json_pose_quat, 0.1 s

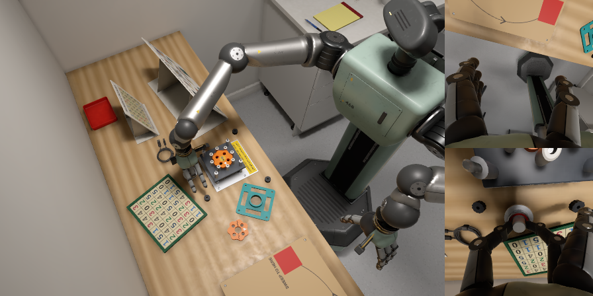R 663 -322 57, 0 0 -100, 15 99 0, 18, tips 0 -18 144, 23 97 134, 0 17 146, -23 94 136. L 440 282 276, 0 0 -100, 0 -100 0, 126, tips 0 76 145, 23 -74 147, 0 -74 147, -23 -74 147. Base. Camera 887 263 1222, -29 -43 -86, -80 60 -4
{"right": {"position": [0.663, -0.322, 0.057], "rotation": [0.001, -0.073, -0.997, -0.002], "gripper": 0.018, "thumb": [0.000, -0.018, 0.144], "index": [0.023, 0.097, 0.134], "middle": [0.000, 0.017, 0.146], "ring": [-0.023, 0.094, 0.136]}, "left": {"position": [0.440, 0.282, 0.276], "rotation": [0.002, 1.000, 0.000, 0.000], "gripper": 0.126, "thumb": [0.000, 0.076, 0.145], "index": [0.023, -0.074, 0.147], "middle": [0.000, -0.074, 0.147], "ring": [-0.023, -0.074, 0.147]}, "base": [0.000, 0.000, 0.000]}

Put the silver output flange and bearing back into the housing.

{"right": {"gripper": 0.003, "thumb": [0.000, -0.005, 0.138], "index": [0.023, 0.090, 0.139], "middle": [0.000, -0.004, 0.137], "ring": [-0.023, 0.091, 0.139]}}
